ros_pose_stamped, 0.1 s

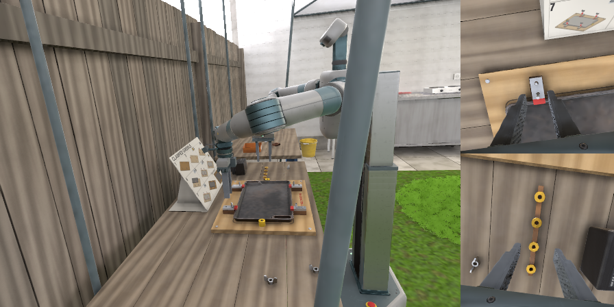R 432 -248 868, 0 2 -100, 100 -2 0, 60. L 549 301 890, 0 0 -100, 1 -100 0, 38. Base. Camera 300 1376 1372, 20 -94 -27, -98 -18 -8
right_pose: {position: {x: 0.4320, y: -0.2485, z: 0.8684}, orientation: {x: -0.713, y: -0.702, z: -0.007, w: 0.004}}
right_gripper: {position: 0.0600}
left_pose: {position: {x: 0.5488, y: 0.3012, z: 0.8904}, orientation: {x: 1.000, y: 0.006, z: 0.001, w: 0.000}}
left_gripper: {position: 0.0382}
base: {forward: 0.0000, left: 0.0000, turn_left: 0.000}

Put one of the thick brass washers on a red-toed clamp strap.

right_pose: {position: {x: 0.4270, y: -0.2635, z: 0.8405}, orientation: {x: -0.711, y: -0.703, z: 0.002, w: 0.000}}
left_pose: {position: {x: 0.5492, y: 0.3012, z: 0.8901}, orientation: {x: 1.000, y: 0.006, z: 0.001, w: 0.000}}
base: {forward: 0.0000, left: -0.0001, turn_left: 0.000}
